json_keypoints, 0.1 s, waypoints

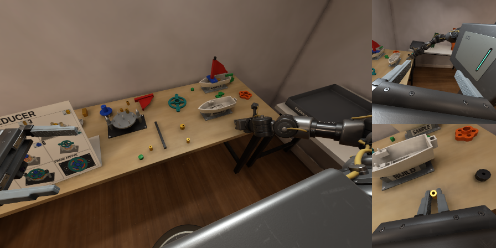R 534 -487 23, 75 -13 -65, -17 -99 0, 15. L 335 144 369, -17 -97 -15, -98 18 -5, 110. Base. Camera 123 -28 618, 62 -23 -75, -35 -94 0
{"right": {"points": [444.2, -471.8, 101.1, 536.7, -469.8, 22.6, 530.9, -504.2, 22.6]}, "left": {"points": [355.4, 261.1, 387.4, 271.5, 155.7, 365.6, 399.2, 132.7, 372.7]}, "base": [0.0, 0.0, 0.000]}

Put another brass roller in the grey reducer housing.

{"right": {"points": [448.8, -455.6, 122.2, 540.1, -460.6, 43.9, 536.9, -480.3, 43.9]}, "left": {"points": [355.2, 261.2, 387.5, 271.3, 155.7, 365.7, 399.1, 132.8, 372.8]}}
